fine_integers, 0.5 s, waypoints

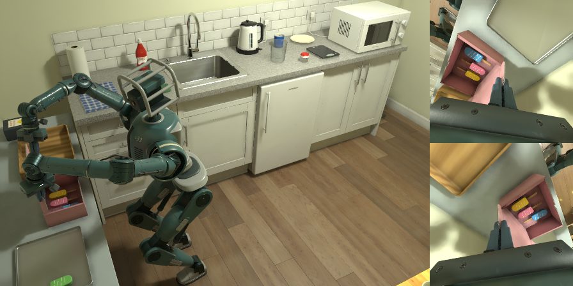R 552 -98 1012, 13 23 -96, -89 45 -1, 2. L 556 196 1011, 13 -25 -96, 91 41 1, 2. Base. Camera 390 1397 2000, -35 -73 -59, -90 44 0
55160,-9824,101204,-15245,24665,1954,213,55567,19623,101145,15658,24267,-2126,211,0,0,0

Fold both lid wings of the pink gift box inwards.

53153,-8086,100981,-6595,27608,679,0,53376,17984,100976,7168,27384,-1079,34,1,-3,-1
